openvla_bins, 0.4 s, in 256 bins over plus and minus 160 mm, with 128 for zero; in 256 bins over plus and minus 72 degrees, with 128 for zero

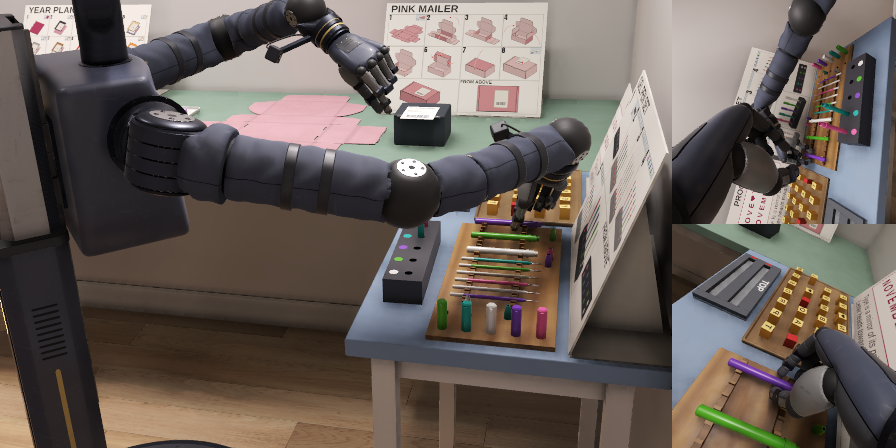R 317 -8 1468, -26 85 46, 26 -39 88, 6, tips 15 32 124, 16 62 125, 6 44 74, -10 40 66, -22 39 60. L 79 -204 1449, 52 78 33, -40 -12 91, 9, tips 15 -30 124, 15 -63 125, 6 -44 74, -10 -40 66, -21 -39 60. Base. Camera 615, -5 -92 -39

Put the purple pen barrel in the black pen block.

128 129 128 128 128 128 2 128 132 128 128 124 128 128 128 128 128 128 128 128 128 128 128 128 128 128 128 128 24 128 128 128 128 128 128 128 128 128 128 128 128 128 128 128 128 128 128
